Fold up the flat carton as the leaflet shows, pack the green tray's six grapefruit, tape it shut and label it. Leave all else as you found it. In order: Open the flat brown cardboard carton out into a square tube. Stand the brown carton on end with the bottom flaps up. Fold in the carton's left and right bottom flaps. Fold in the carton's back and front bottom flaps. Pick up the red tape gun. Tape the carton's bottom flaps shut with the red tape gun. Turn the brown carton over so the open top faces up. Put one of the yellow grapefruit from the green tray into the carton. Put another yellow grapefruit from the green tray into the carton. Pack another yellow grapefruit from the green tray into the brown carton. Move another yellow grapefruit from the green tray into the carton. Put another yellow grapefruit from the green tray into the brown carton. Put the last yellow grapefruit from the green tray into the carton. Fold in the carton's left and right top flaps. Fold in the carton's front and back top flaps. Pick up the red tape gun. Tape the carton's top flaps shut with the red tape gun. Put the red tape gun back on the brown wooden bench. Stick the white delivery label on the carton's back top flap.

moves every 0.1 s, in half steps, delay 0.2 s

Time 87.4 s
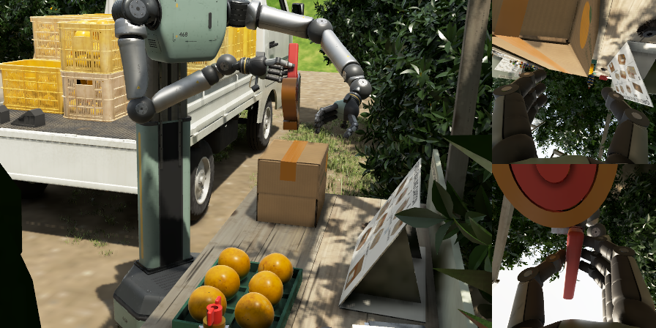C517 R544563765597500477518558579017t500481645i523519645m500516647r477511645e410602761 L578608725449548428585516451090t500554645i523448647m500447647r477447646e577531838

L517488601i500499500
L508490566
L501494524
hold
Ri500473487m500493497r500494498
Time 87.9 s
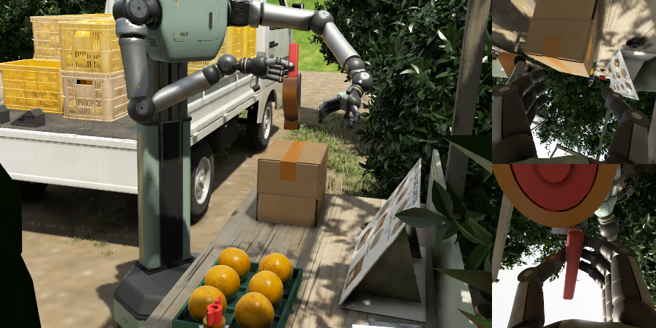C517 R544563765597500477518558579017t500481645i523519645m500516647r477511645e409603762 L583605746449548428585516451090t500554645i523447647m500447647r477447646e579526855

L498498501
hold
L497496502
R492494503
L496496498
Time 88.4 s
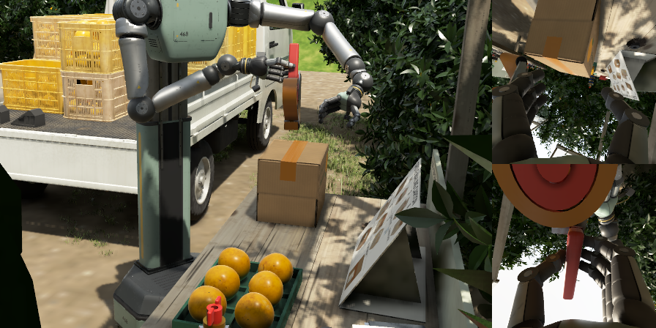C517 R544563765597500477518558579017t500481645i523519645m500516646r477512645e409603762 L584605746449548429585517450090t500554645i523447647m500447647r477447646e579526855

hold
hold
hold
R496458501 L497460502t500497500i500503500m500502500r500504500
R496426501 L497426502t500494500i500506500m500506500r500507500
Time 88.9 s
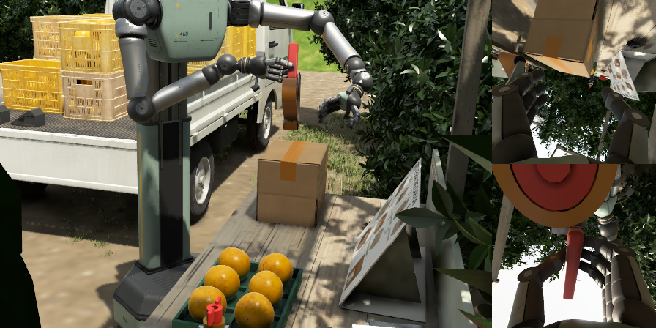C517 R543563765597500477518558579017t500481645i523519645m500516646r477512645e409603762 L583605746449548429585517450090t500554645i523447647m500447647r477447646e579526855

R494440502t500522491i500473488m500493498r500495499 L496442501t500491500i500510500m500509500r500510500
L494482502t500490500i500511500m500511500r500511500
R497496500 Lt500492500i500511500m500511500r500511500
Lt500494500i500511500m500511500r500506500
L497498500t500495500i500505500m500505500r500505500
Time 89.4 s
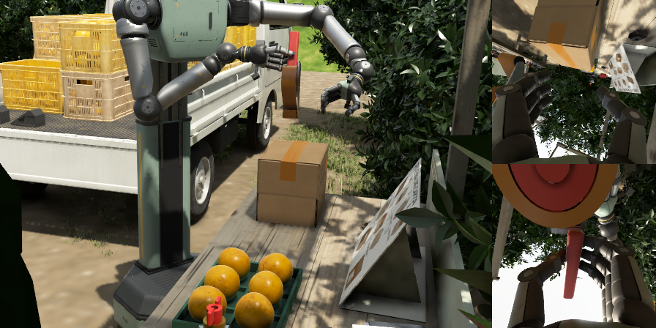C517 R543553765597500477518558579017t500481645i523519645m500516646r477512646e415602763 L583595746449548429585517451068t500544645i523459647m500459647r477460646e579521858

Li500505500m500505500r500504500
R496498501 L496496501t500496500r500504500
L494496499t500495500i500502500
L496498498t500495500
Lt500498500i500502500m500502500r500501500
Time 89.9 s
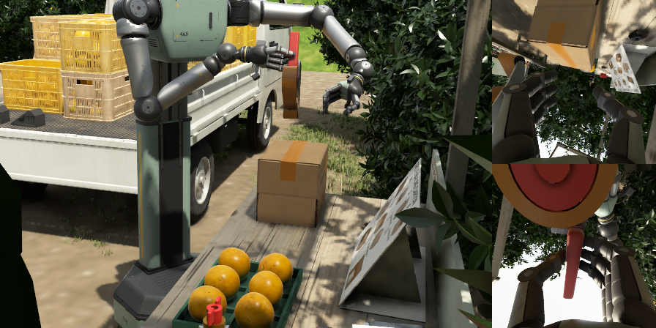C517 R543553765597500477518558579017t500481645i523519645m500516646r477512646e415602763 L583595746449548429585517450055t500539645i523467647m500466647r477466646e579521858

Lt500495499i500504500m500504499r500504500
R496496501 Lt500499500i500501500m500501500r500500501
Lt500499500i500499500m500499500r500499500 B501499501
B502495502
B505490504
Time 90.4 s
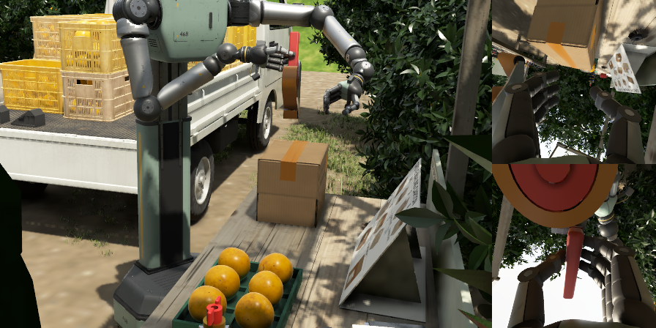C517 R543553765597500477518558579017t500481645i523519645m500516646r477512646e415602762 L583595746449548429585517450049t500535645i523468647m500468647r477468647e579521858

B508485506
B511480508
B514475510
B517470512
B519467514
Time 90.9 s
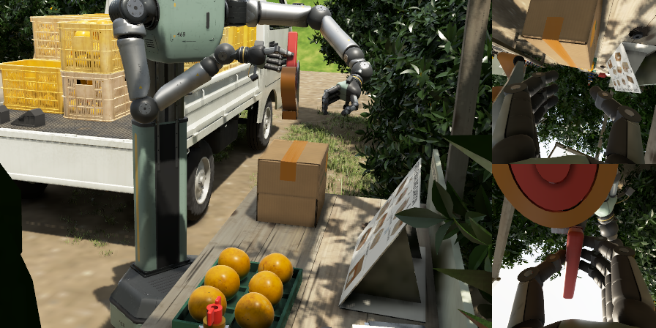C517 R541553758598500480516558580017t500481645i523519645m500516646r477512646e412602752 L581595740451548427586517453050t500535645i523467647m500467647r477467646e575521852

B521463516
B523458517
B525454519
B527452520
B529449521
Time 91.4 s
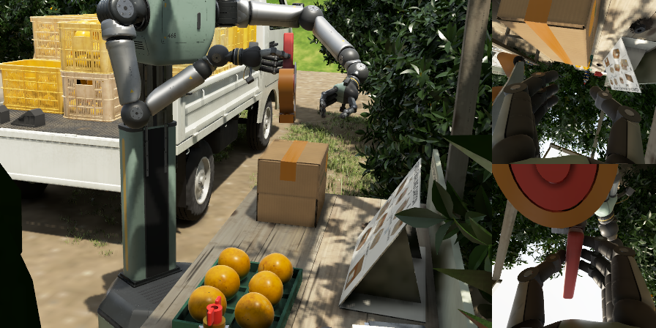C517 R536553742599500486511558581017t500481645i523519645m500516646r477511646e408602728 L578596727456548424589517458050t500535645i523467647m500467647r477467646e564521838

B531445522
B533442524
B534441525
B534439526
B535437526
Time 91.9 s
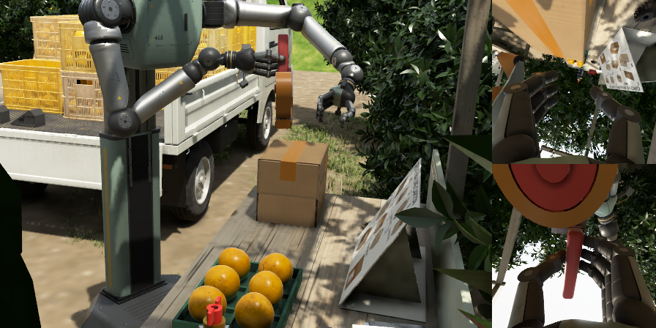C517 R531553719600500495504558581017t500481645i523519645m500516646r477512646e404602694 L573595707462548421593517466050t500535645i523467647m500467647r477467646e550521816

B536437526
B537436527
B536437526
B536437526
B535438526
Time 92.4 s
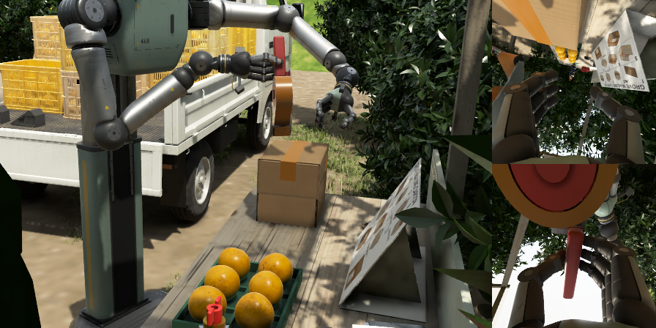C517 R527553691600500505496558581017t500481645i523519645m500516647r477512646e404602654 L571595684471548417596517476050t500535645i523467647m500467647r477467646e536521791

B534439526
B534440525
B532443524
Rm500494498 B531445523
B529448521
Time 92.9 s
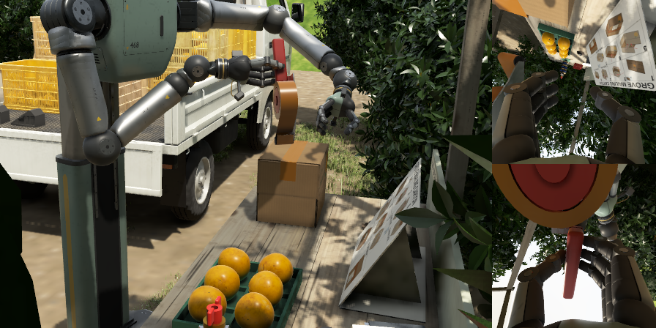C517 R526553665599500515488558581017t500481645i523519645m500516647r477512646e408602616 L570595662479548415597517485050t500535645i523467647m500467647r477467646e526521765

B527452520
B526454519
B524457518
B522461516
B519466514
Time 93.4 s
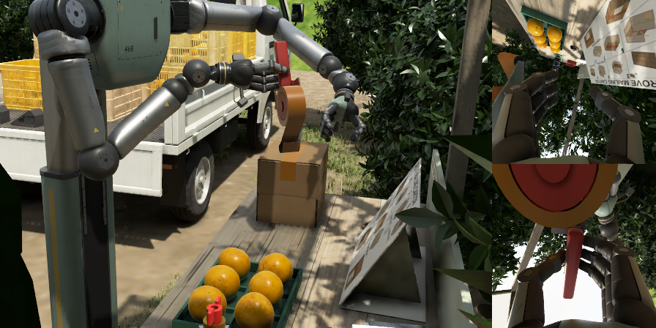C517 R527553645598500522482558579017t500481645i523519645m500516647r477512646e413602586 L572596645485548413598517493050t500535645i523467647m500467647r477467646e519521744

B516471512
B514475510
B512479509
B508485507
B505489504
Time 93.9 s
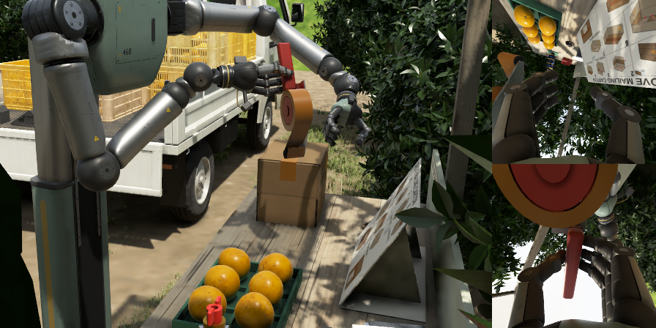C517 R529553632596500527478558579017t500481645i523519645m500516647r477512646e417602569 L573595635489548413599517497050t500535645i523467647m500467647r477467646e516521731

B503494502
hold
hold
hold
hold
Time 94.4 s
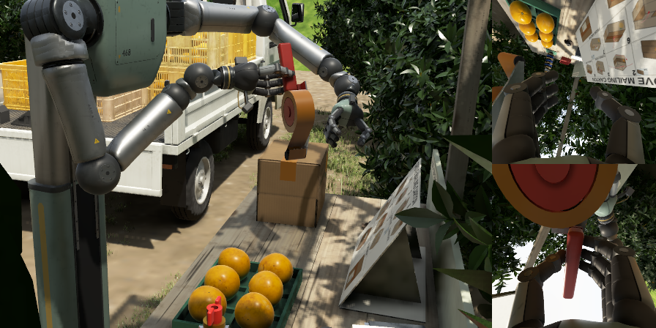C517 R529553630596500527478558578017t500481645i523519645m500516647r477512646e418602566 L573595633490548413599517498050t500535645i523467647m500467647r477467646e516521729

hold
R495502489487478499500e526476407 L496494498
R494508485477458499500e557432310 L498490501
R494526462470452500500e551400289 L500490500
R494544448469450498500e523394325 L500490500
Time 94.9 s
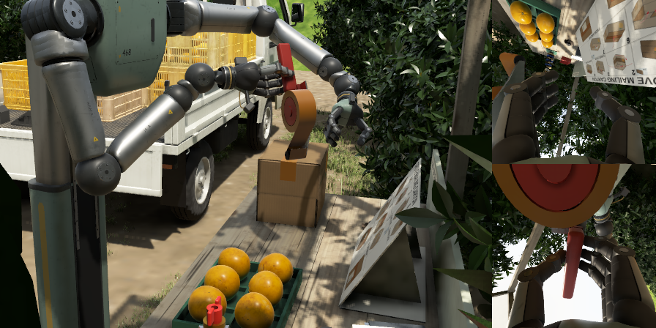C517 R529554630591503542466564569017t500481645i523519645m500516646r477511646e423596546 L574595634490548413599517498050t500535645i523467647m500467647r477467646e516521729

R489560441468446496500e500402364 L498490507
R484570435468442494500 L497488510
R481582427469442491500 L498488507500498500500
R484590420472442488500 L500488503
R487596418472442486500 L500488503
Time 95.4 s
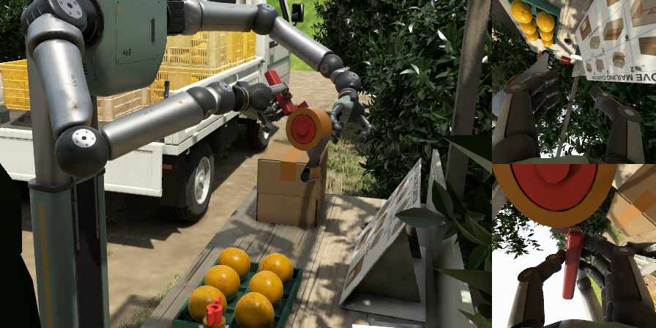C517 R525572615560517578445580525017t500481645i523519645m500516646r477511646e422572512 L574592634490548413599517499050t500535645i523467647m500467647r477467646e515520730

R488596422475444483500i500474488m500495499r500496499 L501490502
R487598428479444481500 L500490503
R488602432479442478500e589436509 L499488506
R490596443482442476500e610430531 L499488506
R492594451484444475500e624436558 L498490504500498500500
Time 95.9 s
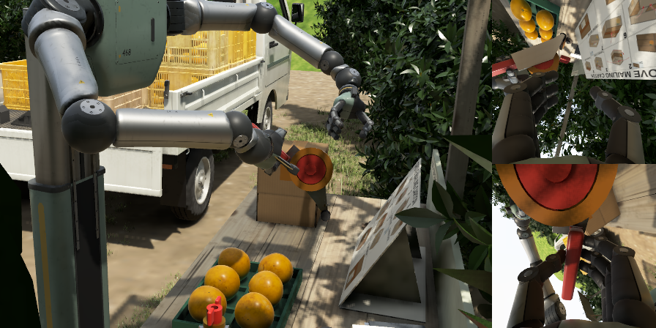C517 R520600595516530594456588480018t500481645i523520645m500516647r477512646e435557508 L575590635491548413599517499050t500535645i523467647m500467647r477467646e514519731

R494588462487446475500e631440588 L498490504
R497576475488450477500e623454614 L498488504
R501560482491454477500e597472620 L498488504
R500530490494474485500e553492575
R498506494497492492500e516500528
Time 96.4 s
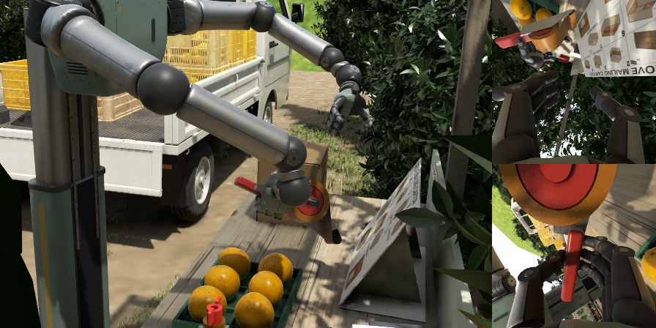C517 R519623587478539589489590458018t500481645i523520645m500516647r477511646e466545531 L576588636492548413599517500050t500535645i523467647m500467647r477467646e514517732

R495496496499498496500
hold
R497498500
R498498501502500496500
hold
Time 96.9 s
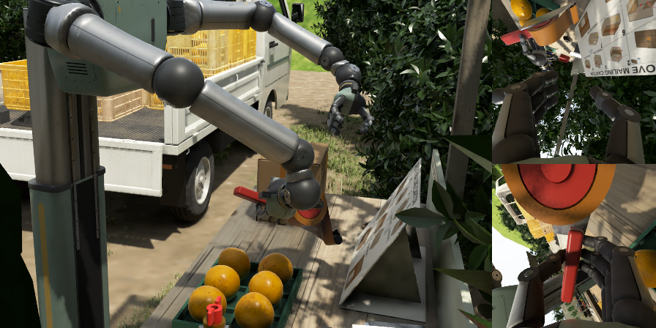C517 R519625586475542588493589456018t500481645i523520645m500516647r477512646e468544534 L576588636492548413599517500050t500535645i523467647m500467647r477467646e514517732

hold
hold
hold
L496496498
hold
